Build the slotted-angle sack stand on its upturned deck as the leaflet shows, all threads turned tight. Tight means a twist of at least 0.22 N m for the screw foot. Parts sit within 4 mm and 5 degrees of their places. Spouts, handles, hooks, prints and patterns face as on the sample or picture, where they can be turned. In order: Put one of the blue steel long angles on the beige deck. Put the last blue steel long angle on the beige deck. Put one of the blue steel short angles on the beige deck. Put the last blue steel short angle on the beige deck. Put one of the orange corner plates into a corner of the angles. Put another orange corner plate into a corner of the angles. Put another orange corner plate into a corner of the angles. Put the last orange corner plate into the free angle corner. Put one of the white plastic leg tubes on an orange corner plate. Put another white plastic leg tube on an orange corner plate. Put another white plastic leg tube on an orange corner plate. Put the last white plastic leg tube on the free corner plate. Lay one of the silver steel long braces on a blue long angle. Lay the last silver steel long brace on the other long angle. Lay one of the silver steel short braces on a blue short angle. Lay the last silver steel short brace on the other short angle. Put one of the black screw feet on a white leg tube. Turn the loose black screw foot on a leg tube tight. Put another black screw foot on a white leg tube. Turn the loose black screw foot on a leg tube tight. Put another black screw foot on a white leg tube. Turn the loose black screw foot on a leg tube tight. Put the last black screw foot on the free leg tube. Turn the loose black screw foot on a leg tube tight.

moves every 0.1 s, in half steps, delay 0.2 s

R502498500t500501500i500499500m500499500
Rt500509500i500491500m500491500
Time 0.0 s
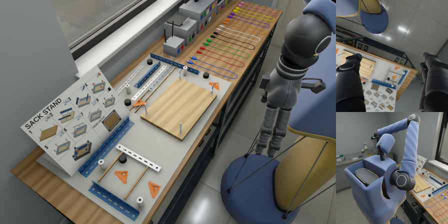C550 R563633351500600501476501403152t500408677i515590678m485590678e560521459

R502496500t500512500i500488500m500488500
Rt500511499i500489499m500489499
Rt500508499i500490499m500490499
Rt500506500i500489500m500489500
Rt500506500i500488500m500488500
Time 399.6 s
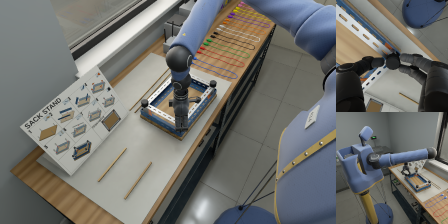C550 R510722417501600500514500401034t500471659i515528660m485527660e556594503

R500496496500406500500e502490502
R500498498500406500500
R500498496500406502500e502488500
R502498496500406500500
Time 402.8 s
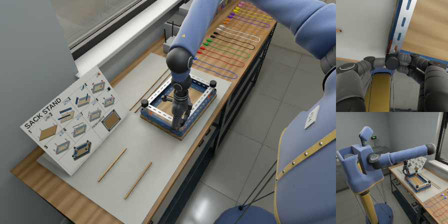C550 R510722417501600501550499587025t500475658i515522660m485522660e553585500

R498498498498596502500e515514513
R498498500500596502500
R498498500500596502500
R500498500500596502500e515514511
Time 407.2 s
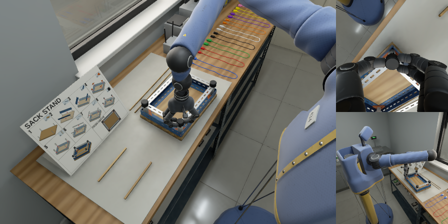C550 R510722417500600500401500489025t500475658i515522660m485522660e558599505

hold
hold
hold
Rt500512495i500488495m500488494
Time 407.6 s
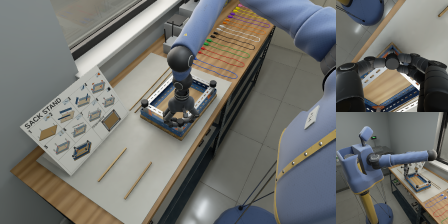C550 R510722417499600499401499487025t500475658i515522660m485522660e558599505

Rt500503499i500497499m500497499
Rt500499500i500501500m500501500
Rt500498500i500502500m500502500
Rt500496500i500504500m500504500
Rt500496500i500505500m500506500
hold
Rt500499500
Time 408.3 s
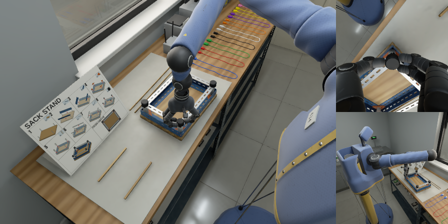C550 R510722417500600499401500487030t500472659i515525660m485524661e558598505

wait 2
Rm500500499
hold
R500492496t500495500i500505500m500505500
R500482496t500494501i500507501m500507501
R500464496t500495500i500505500m500505500
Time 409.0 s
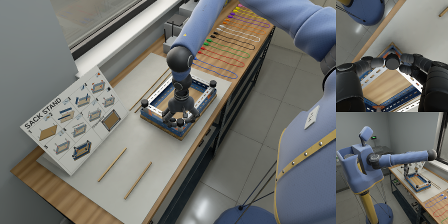C550 R510722417500600499401500487037t500469659i515529660m485529660e558599505

R500436498t500495507i500511513m500510513
R500412498t500487516i500516517m500515517
R502400494t500480516i500523514m500523514e520442503
R500398494t500475509i500524506m500525506e520428499
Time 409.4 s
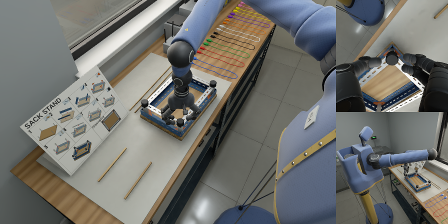C550 R510714417500600499401500487052t500463661i515537664m485537664e559594505

R498410496t500474503i500525502m500526502e519412491
R500430496t500471500i500521500m500521500e519410487
R500450496t500476500i500523499m500522499e515428487
R500472498i500516499m500516499e512460493
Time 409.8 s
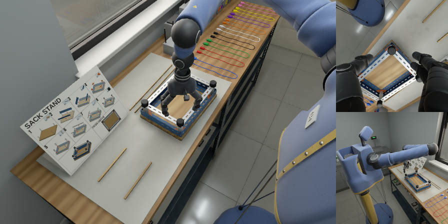C550 R510696416499600499401499487102t500439677i515563679m485563678e563578504

R500486498
R502496498t500496499
hold
hold
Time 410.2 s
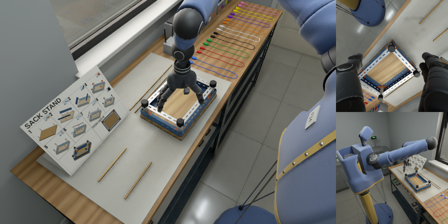C550 R510687416500600500401500487152t500410677i515590678m485590678e565567502

hold
hold
hold
hold
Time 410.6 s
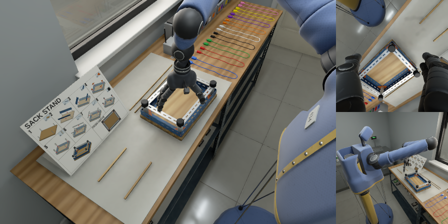C550 R510687416500600500401500487152t500407676i515590678m485591678e565567502

hold
hold
hold
hold
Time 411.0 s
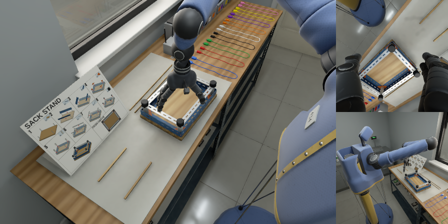C550 R510687416500600500401500487152t500407676i515590678m485591678e565567502

hold
hold
hold
hold
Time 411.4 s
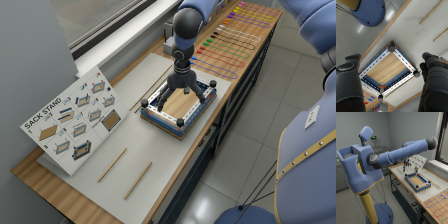C550 R510687416500600500401500487152t500407676i515590678m485591678e565567502

done
